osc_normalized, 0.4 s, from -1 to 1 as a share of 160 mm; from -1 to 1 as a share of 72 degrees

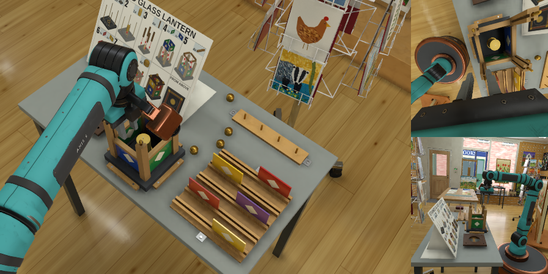R 493 130 234, 0 -5 -100, 100 -2 0, 28. Camera 78 -397 1172, 46 32 -83, 62 -78 4

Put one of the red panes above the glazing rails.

[0.024, -0.621, -0.106, 0.013, -0.006, 0.001, 0.49]
